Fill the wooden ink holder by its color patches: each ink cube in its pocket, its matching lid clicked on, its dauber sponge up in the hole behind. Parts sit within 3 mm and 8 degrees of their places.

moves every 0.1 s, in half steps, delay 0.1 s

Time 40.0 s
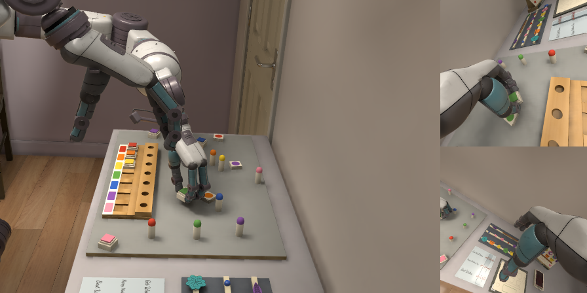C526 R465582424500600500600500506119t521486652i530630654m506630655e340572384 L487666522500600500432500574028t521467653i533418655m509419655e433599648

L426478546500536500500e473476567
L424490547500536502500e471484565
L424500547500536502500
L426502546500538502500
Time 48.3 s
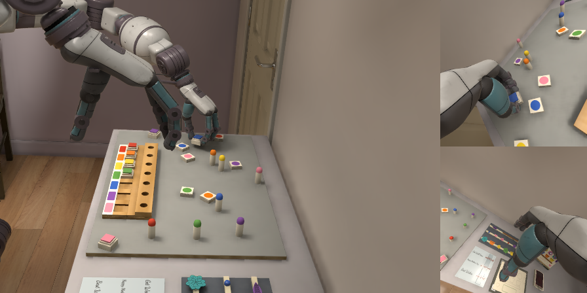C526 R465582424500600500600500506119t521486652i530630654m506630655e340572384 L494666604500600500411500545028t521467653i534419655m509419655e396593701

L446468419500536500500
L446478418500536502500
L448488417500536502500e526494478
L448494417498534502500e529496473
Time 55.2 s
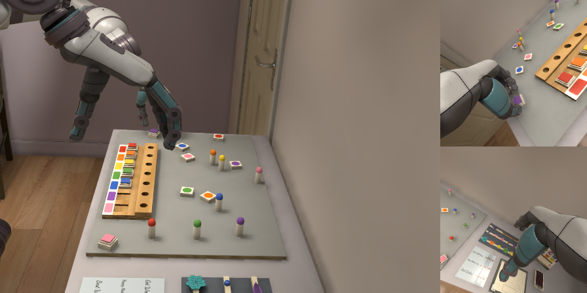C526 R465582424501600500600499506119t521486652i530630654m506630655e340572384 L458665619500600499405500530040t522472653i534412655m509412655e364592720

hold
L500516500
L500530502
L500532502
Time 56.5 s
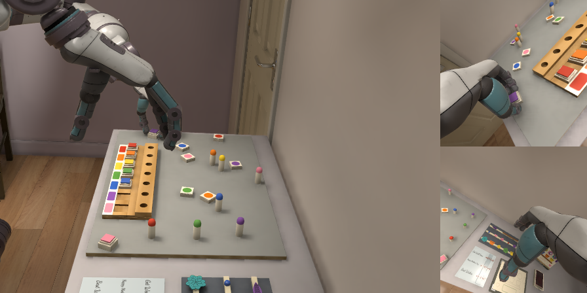C526 R465582424500600500600500506119t521486652i530630654m506630655e340572384 L458671619500600500405500530032t522468653i534416655m509416655e365594719

Lt500499499i500502499m500501499
Lt500494498i499503499m500502498
Lt501489497i499505498m500505497
Lt501487497i499506498m500506498
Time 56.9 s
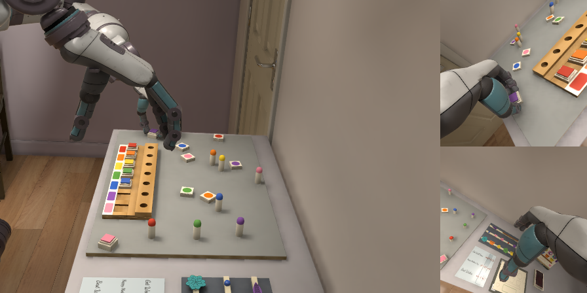C526 R465582424500600500600500506119t521486652i530630654m506630655e340572384 L458671619500600500405500530029t521468653i534418655m509418654e365594719

L499498496
L499490484500504498500t501487497
L496482464500512498500e521490491
L495470438500522500500
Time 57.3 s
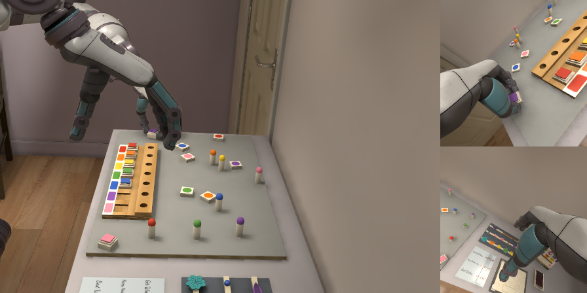C526 R465582424501600500600499506119t521486652i530630654m506630655e340572384 L457670617500600500405500532028t521467653i533419654m509418654e366594719

L492460416500530502500
L492458404500534500500
L491462402500534500500e566488465
L491472402500534500500e571484460
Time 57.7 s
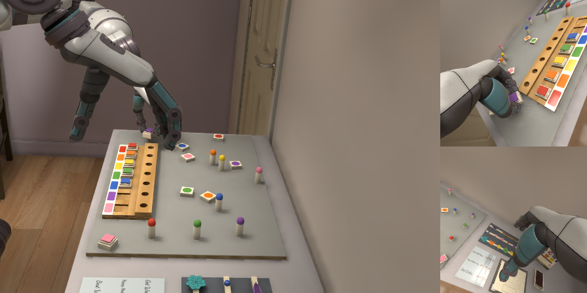C526 R465582424500600500600500506119t521486652i530630654m506630655e340571384 L456662599500600500414500552028t521467653i534419654m509418654e376592715

L491482402498534500500
L491492402498534500500
L491496402498534500500
L492500404500534500500e571498442
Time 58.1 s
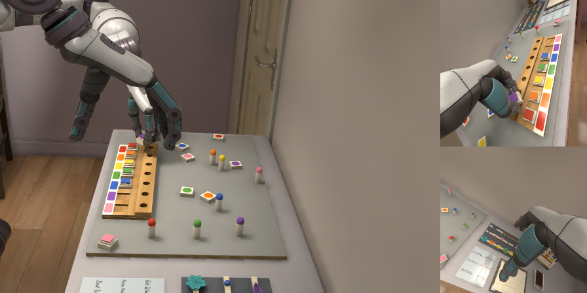C526 R465582424500600500600500506119t521486652i530630654m506630655e340571384 L454658579500600500430500572028t521467653i534419654m509418654e391590705

L492500404500534500500e571496438
L491498402498534500500e567496439
L489500402498534500500e565500433
L492500404500534500500e566500425
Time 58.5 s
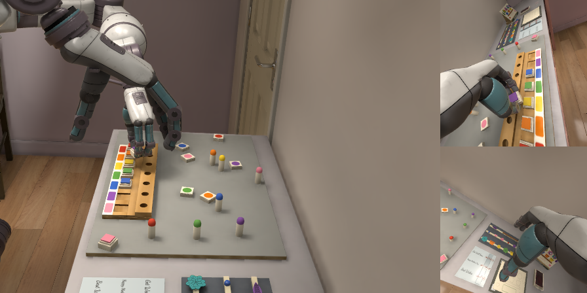C526 R465582424500600500600500506119t521486652i530630654m506630655e340571384 L452658558500600500450500587028t521467653i533419654m509418654e406590692

L492500404500534500500e563502421
L492500404498534500500e557504422
L490500404498532500500e554504419
L490506406498532500500e550508418
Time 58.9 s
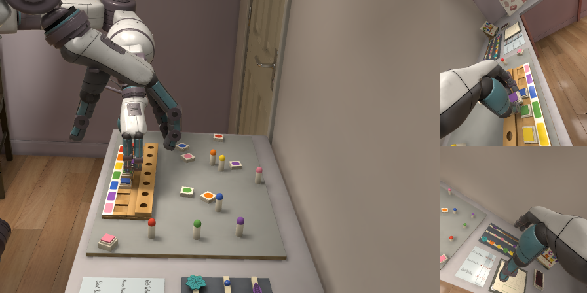C526 R465582424500600500600500506119t521486652i530630654m506630655e340571384 L450659537500600500474500596028t521467653i534419654m509418654e420590676

L491514412500530500500
L494526434500524500500
L495534458498514500500
L498530482498506500500
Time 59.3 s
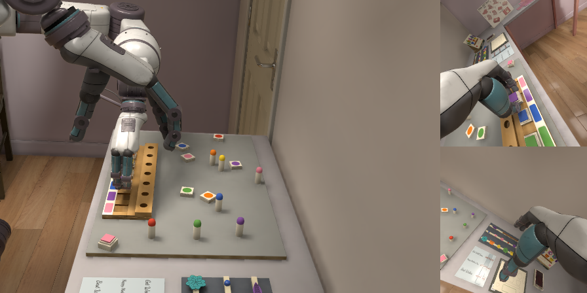C526 R465582424500600500600500506119t521486652i530630654m506630655e340571384 L448663521500600501493499600028t521467653i534419654m509418654e429593659

L499520496
L500510502
hold
hold
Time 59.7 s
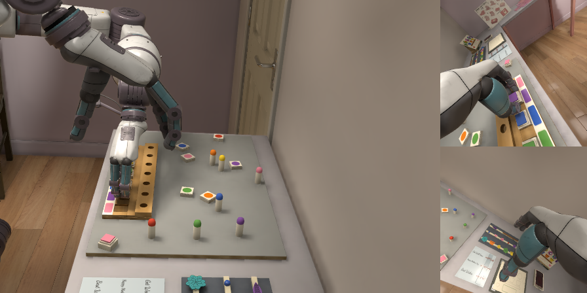C526 R465582424501600500600500506119t521486652i530630654m506630655e340572384 L448666520500600500494500600028t521467653i534419654m509418654e430596657

L503502497510500508500
L507504492518500519500
L507504492515500515500e517484464
L503506495
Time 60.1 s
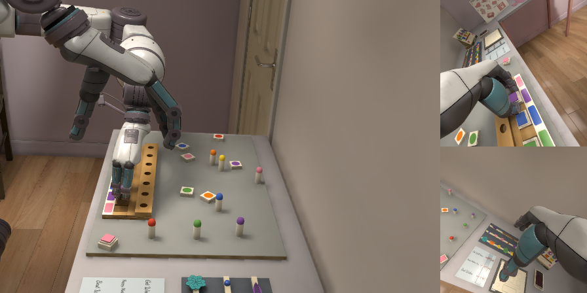C526 R465582424501600500600499506119t521486652i530630654m506630655e340571384 L448667519492599508495492600028t521467653i534419654m509418654e432595652

L502506500
L502504500498498498500
L500504502492498490500
L495506503486500483500
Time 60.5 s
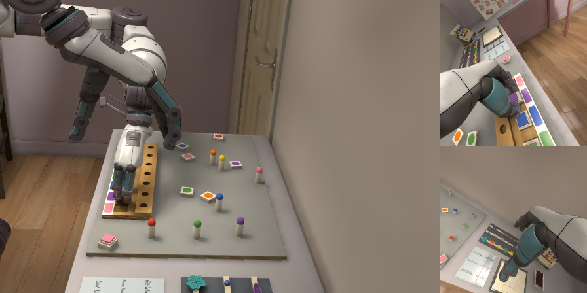C526 R465582424501600500600499506119t521486652i530630654m506630655e340572384 L449668519492599508494492599028t521467653i534419654m509418654e433595650

L495506505489500486500
L497504503495500495500
hold
hold
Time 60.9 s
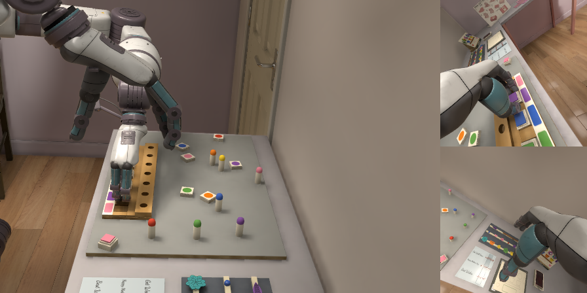C526 R465582424501600500600499506119t521486652i530630654m506630655e340572384 L448669519500600502494498600028t521467653i533419654m509419654e430596655

hold
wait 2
Lt501491498i500503499m499503499
L502500498t500498500i500501500m500501500
Lt500501500i500499500m500499500
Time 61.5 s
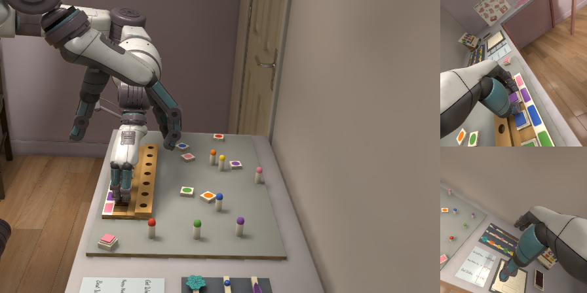C526 R465582424501600500600499506119t521486652i530630654m506630655e340572384 L448669519499600502494498600029t521467653i534419654m509418654e430597655

hold
Lt500501500i500499500m500499500
Li500499500m500499500
L500500498t500503500i500496500m500496500
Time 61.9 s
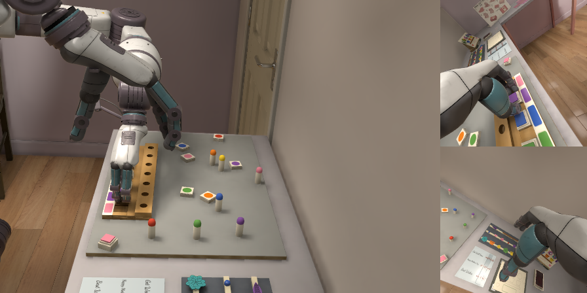C526 R465582424501600500600500506119t521486652i530630654m506630655e340572384 L448669519499600502494498600032t521469653i534418654m509417654e430597655

L500498498t500504500i500494500m500495500
L500484498t500503500i500496500
L500468498500502500500i500499500
L501462484500504500500e508476488
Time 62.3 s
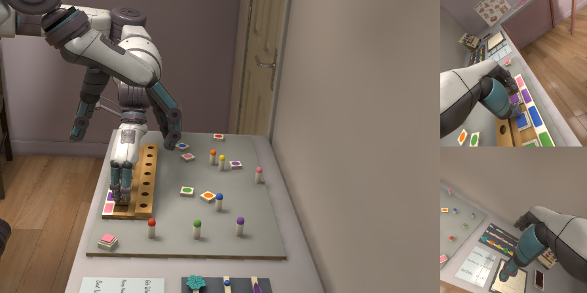C526 R465582424500600500600500506119t521486652i530630654m506630655e340572384 L448666518500600502494498600040t521473653i534413654m509412654e431596654

L499470465500508500500i500499500e515480466
L499484439500516500500e522494442
L499494418500522500500e527508416
L498502406500524500500e527516404
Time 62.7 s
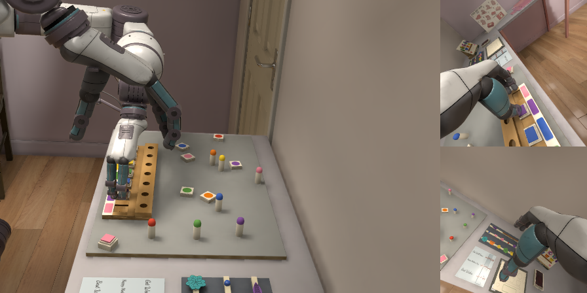C526 R465582424500600500600500506119t521486652i530630654m506630655e340571384 L448661509500600502503498600041t521473653i534412654m509412654e433593648

L498504404500524500500e522518403
L496508407500524500500e518522400
L496508407500524500500e513522397
L497510411500524500500e507522400
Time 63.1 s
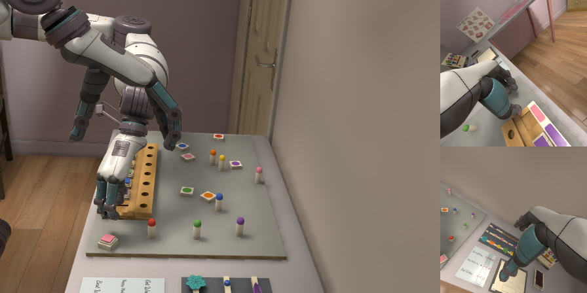C526 R465582424500600500600500506119t521486652i530630654m506630655e340571384 L447662489499600502521498598041t521473653i534412654m509412654e438596627

L499510416498522498500e503520407
L499510437496516499500
L499504459496510499500
L501502484
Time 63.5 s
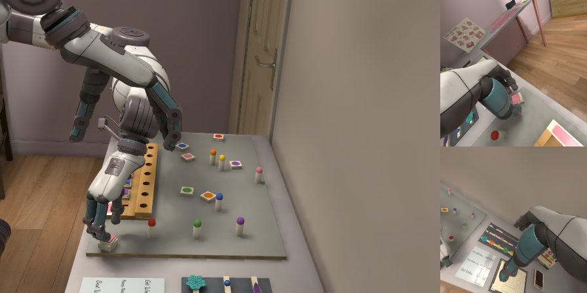C526 R465582424500600500600500506119t521486652i530630654m506630655e340571384 L447664474500600501534499594041t521473653i534412654m509412654e439601608

hold
hold
hold
L500518498
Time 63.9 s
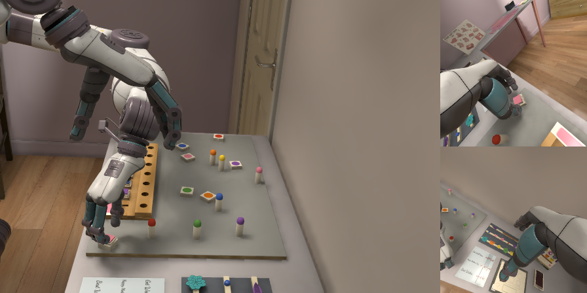C526 R465582424500600500600500506119t521486652i530630654m506630655e340572384 L447664472500600500535500594041t521473653i534412654m509412654e439602606

L500534498
L500536500
L502522502
L500512500
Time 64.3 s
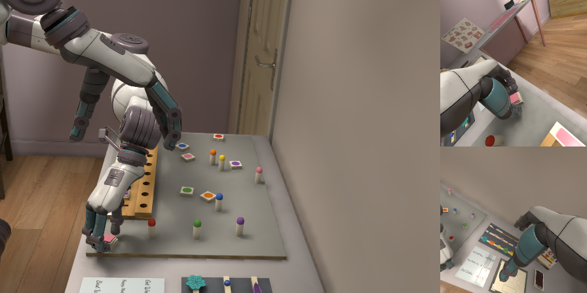C526 R465582424500600500600500506119t521486652i530630654m506630655e340572384 L447670472500600500535500594041t521473653i534412654m509412654e438605605

hold
hold
hold
Lt500496500i500502500m500503500
Lt500492500i500506500m500507500
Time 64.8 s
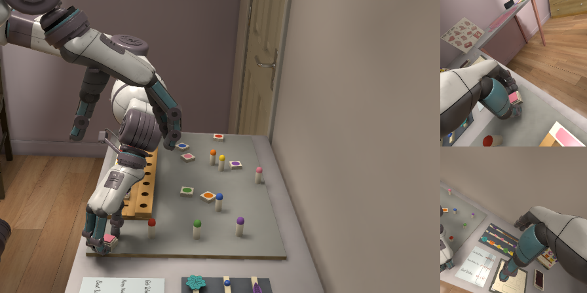C526 R465582424501600500600499506119t521486652i530630654m506630655e340572384 L447671472500600500535500594041t521473653i534412654m509412654e438606605

Lt500489500i500509500m500510500
Lt500495500i500510500m500505500
Lt500498499i500499500m500501499
Lt501492497i499499499m500502498
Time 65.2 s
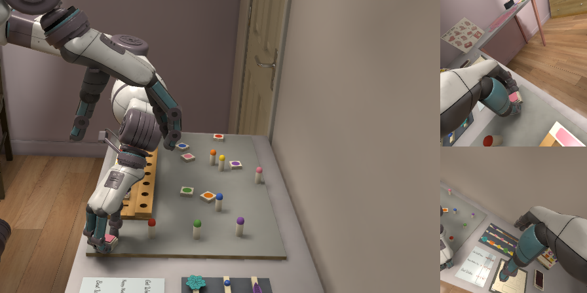C526 R465582424501600500600499506119t521486652i530630654m506630655e340572384 L447671472500600500535500594029t521468654i534418655m509418655e438606605

Lt501487497i499501499m499504498
Lt501488497i499504499m499505498
L500496508500498500500i499506499m499507498e503490512
L501490522500492500500e504482530
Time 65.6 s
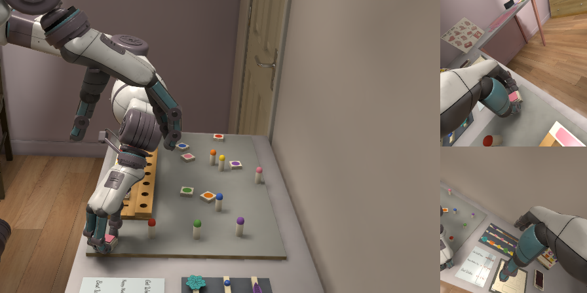C526 R465582424500600500600500506119t521486652i530630654m506630655e340572384 L447671472500600500535500594029t522465653i533416654m509417654e438606605

L501482545498484498500m500507498e504478558
L502478567498476500500e501472584
L503476583500472500500e497468599
L502478587500470500500e492466598
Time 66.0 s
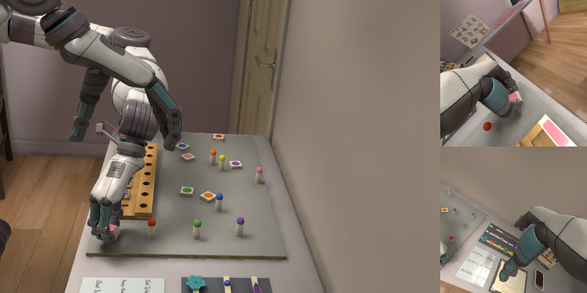C526 R465582424501600500600499506119t521486652i530630654m506630655e340572384 L448668481501600499525500597028t522466653i533417654m509418654e439602616

L502486585500470500500e488470597
L503498583500472502500e484478589
L502506569500476502500e483486575
L502508549500482502500
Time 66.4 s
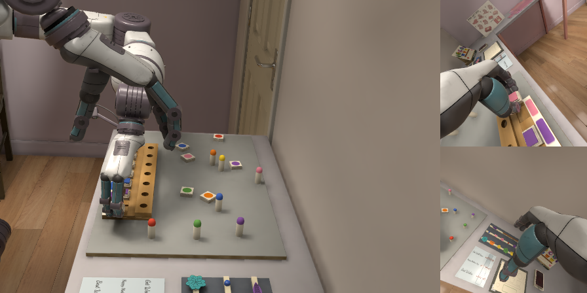C526 R465582424501600500600499506119t521486652i530630654m506630655e340572384 L448665499501600499503501600028t522466653i533417654m509418654e437596637

L500510527
hold
L502502500502500500500
hold
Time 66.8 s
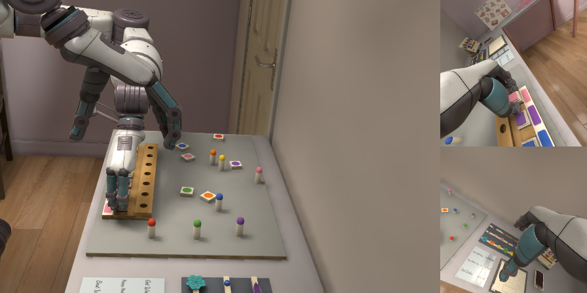C526 R465582424501600500600499506119t521486652i530630654m506630655e340572384 L448666506500600499495501600028t522466653i533417654m509418654e435595644

Lt499489498i500505499
L502500500506502507500
L506502499512504518500
L505502497514506519500
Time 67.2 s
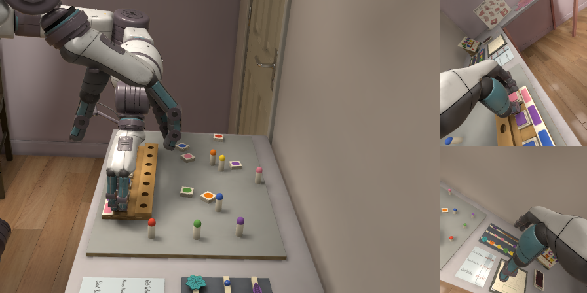C526 R465582424501600500600499506119t521486652i530630654m506630655e340572384 L449666506499600501495499600028t521466653i533417654m509418654e435595642

L503506495
L501506496
L504504499
L502504500495500495500
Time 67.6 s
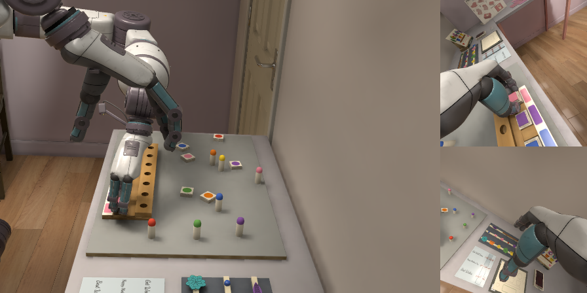C526 R465582424500600500600500506119t521486652i530630654m506630655e340572384 L449667505490599508498492600028t521466653i533418654m509418654e436595638

L498506502487500486500e492502528
L495506505486500484500
L497502505492500490500
L498502502
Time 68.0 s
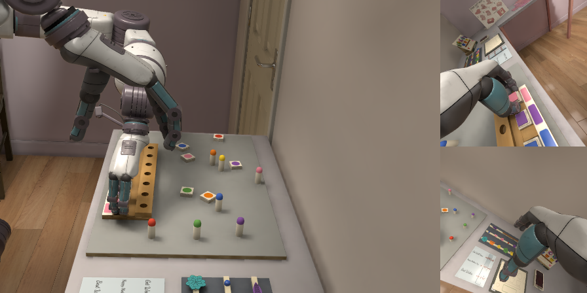C526 R465582424501600500600499506119t521486652i530630654m506630655e340572384 L449668506497600501498498600028t521466653i534418654m509418654e435596642

hold
hold
L500500498t500494499i500502500m500503499
Lt500499500i500500501m500501500
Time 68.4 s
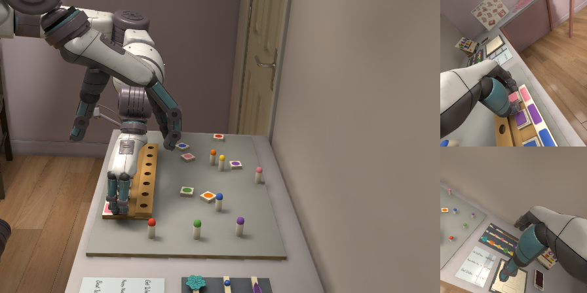C526 R465582424500600500600500506119t521486652i530630654m506630655e340572384 L449668506499600500498500600028t521466653i534418654m509418654e435596643

L500500498t500501500i500499500m500499500
hold
Lt500501500i500499500m500499500
L502500498i500498500m500499500
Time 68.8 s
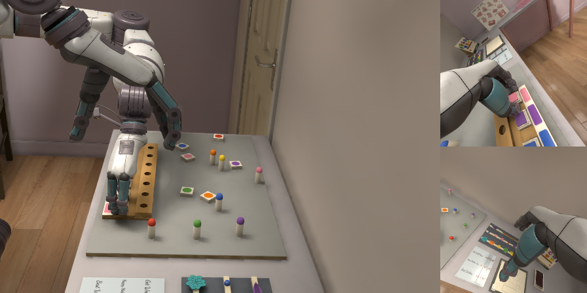C526 R465582424501600500600499506119t521486652i530630654m506630655e340572384 L449668505499600500498500600031t521468654i534416655m509417655e435596642

Lt500505500i500495500m500495500
L500498498t500506500
L500490500i500498500
L500482500t501501500
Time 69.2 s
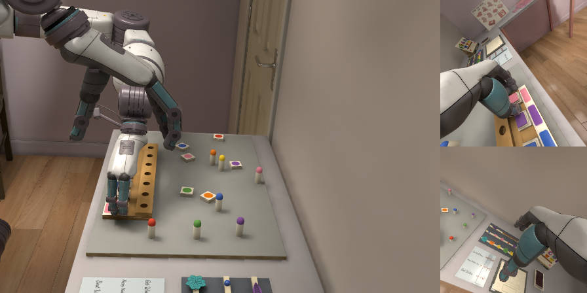C526 R465582424500600500600500506119t521486652i530630654m506630655e340572384 L449668505499600500498500600040t521472654i534412655m509413655e435596642

L503472503500498500500
L505468513500496500500
L521472541500486500500
L535482566500476500500t500499500e480480561
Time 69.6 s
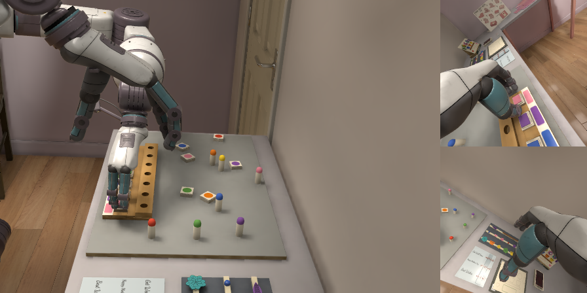C526 R465582424501600500600499506119t521486652i530630654m506630655e340572384 L450663506499600500496500600041t521473654i534412655m509412655e435593643

L545490587500470502500e473478575
L549496598500466502500e467484583
L552502601500464500500e462490582
L552502599500464500500e461494576
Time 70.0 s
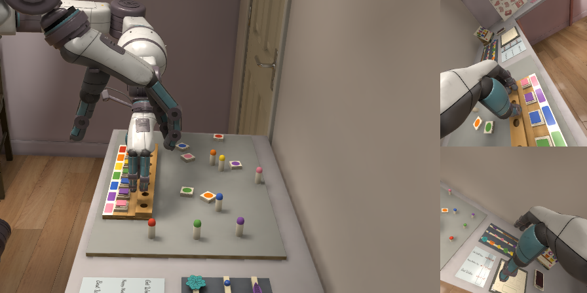C526 R465582424501600500600499506119t521486652i530630654m506630655e340572384 L458660523498600500476500597040t521472654i534412655m509412655e429590658

L551498597500466500500e460490572
L552500599500464500500
L554500599502464500500
L552502599502464500500e461494555
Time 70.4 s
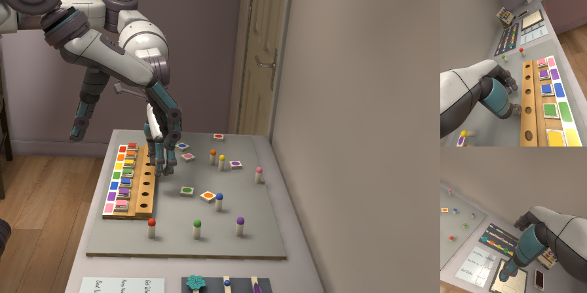C526 R465582424501600500600499506119t521486652i530630654m506630655e340572384 L470661544498600499451500587040t521472654i534412655m509412655e421588674

L552500599502464500500
L552498599500464500500
L552500599500466500500e461502545
L552500599502464500500e464498540
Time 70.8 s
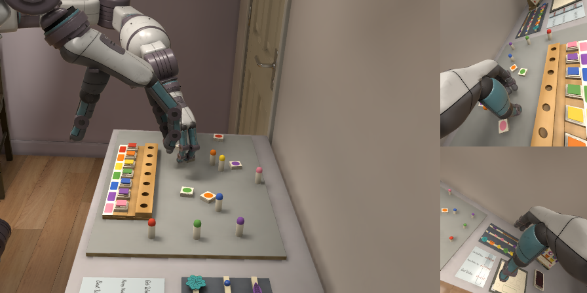C526 R465582424501600500600499506119t521486652i530630654m506630655e340572384 L481661565498600499430500571040t521472654i534412655m509412655e412588686

L552500599502464500500e467496536
L552502599502464500500e468498533
L554504599502464498500e471498529
L552508599502464498500e474504524
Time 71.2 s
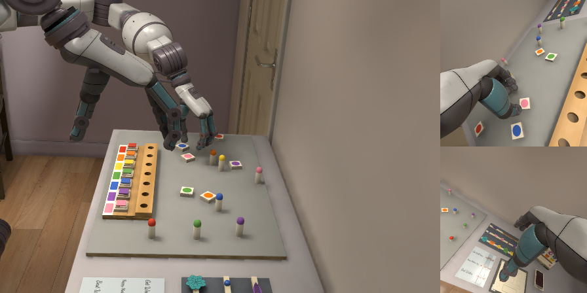C526 R465582424501600500600499506119t521486652i530630654m506630655e340572384 L492661586498600498414499551040t521472654i534412655m509412655e405588694

L552516599502466500500e479506519
L551522597500466500500e484508514
L551524593500466500500e490508508
L547522588502468500500e490508508
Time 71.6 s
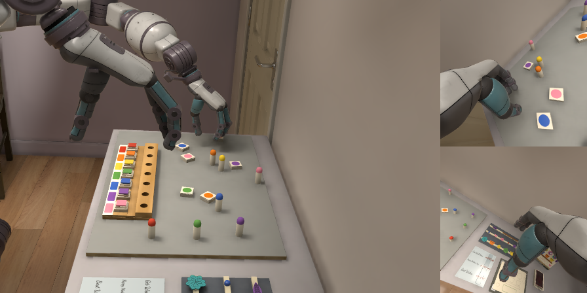C526 R465582424501600500600499506119t521486652i530630654m506630655e340572384 L503664607499600498404499527040t521472654i534412655m509412655e400589698

L535518568503474497500
L521514542503484497500
L510504518
L503500505502498500500
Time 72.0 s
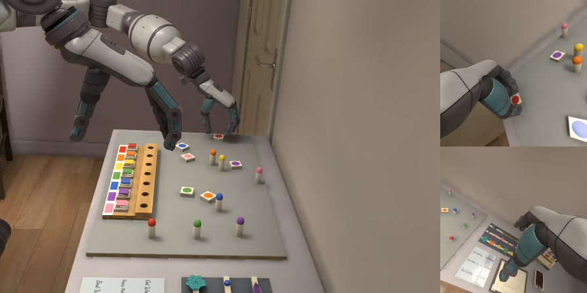C526 R465582424501600500600499506119t521486652i530630654m506630655e340572384 L511668622499600499400500509040t521472654i534412655m509412655e399591699

L500500498
hold
hold
hold
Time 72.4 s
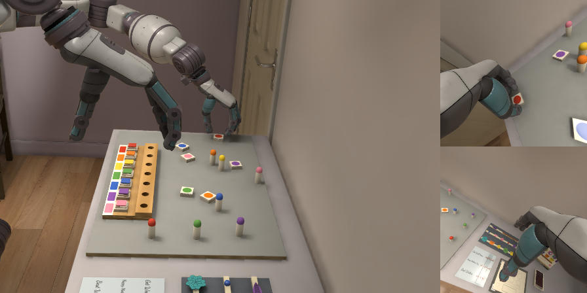C526 R465582424501600500600499506119t521486652i530630654m506630655e340572384 L511668622500600500400500508040t521472654i534412655m509412655e399591699

L500512500
L500524500502502500500
L500526500
L500518500
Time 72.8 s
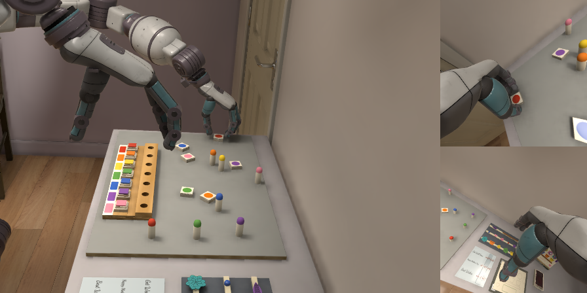C526 R465582424501600500600499506119t521486652i530630654m506630655e340572384 L511670622500600500400500508040t521472654i534412655m509412655e399592699

L500510500
hold
hold
hold
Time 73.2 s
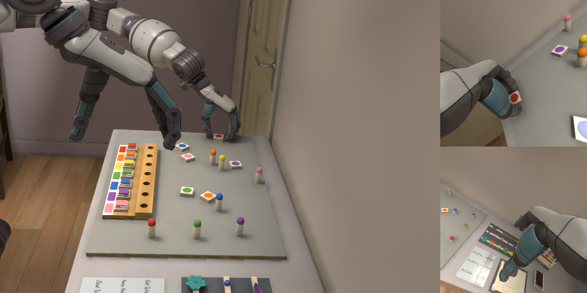C526 R465582424501600500600499506119t521486652i530630654m506630655e340572384 L511672622500600500400500509040t521472654i534412655m509412655e399593698

Lt500497500i500502500m500502500
Lt500494500i500506500m500506500
Lt500490500i500509500m500509500
L500504500t500493500i500506500m500506500
Lt500492499i500506500m500506500
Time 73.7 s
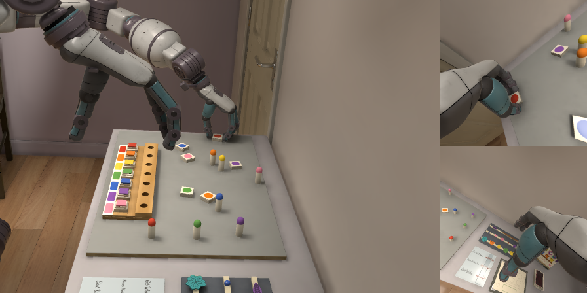C526 R465582424501600500600499506119t521486652i530630654m506630655e340572384 L511672622499600500400499509031t521470654i534419655m509419655e399593698

Li500502499m500502499
Lt501489497i499503498m500503498
Lt501485496i499504498m500504497
L498504498
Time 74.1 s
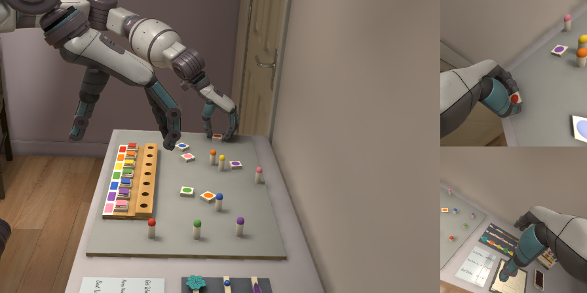C526 R465582424501600500600499506119t521486652i530630654m506630655e340572384 L511672622499600500400499509029t521469654i534420654m509420654e399593698

L486498491500498498500
L467492480i499505499e491492508
L440482468500496500500t502488498m499506499e483488516
L417474456500494500500e481490516
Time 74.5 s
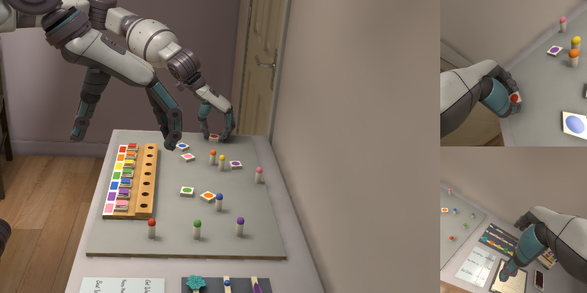C526 R465582424500600500600500506119t521486652i530630654m506630655e340572384 L507671620500600500400500507029t521467653i533419655m509419654e398593699

L407474448500494500500e477494519
L407474448500494500500e486492511
L405476449500494502500e490494508
L405476449500494502500e493494506
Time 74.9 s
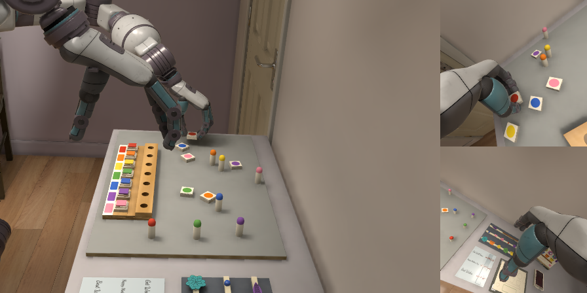C526 R465582424500600500600499506119t521486652i530630654m506630655e340572384 L487666609501600500400501503029t521467654i533419655m509419655e394591703

L405474449500494502500e498492502
L405478449500494502500e503498497
L405484447500494502500e510502492
L407492448500494502500e517502486
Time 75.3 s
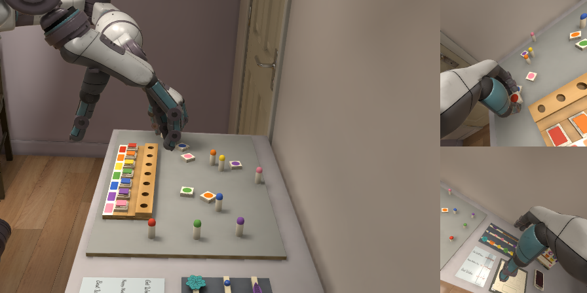C526 R465582424501600500600499506119t521486652i530630654m506630655e340572384 L467660599501600500400501498029t521467654i533419655m509419655e393590704

L410508450e523510481
L416514452500496502500e526516478
L435516463500496502500
L459512478
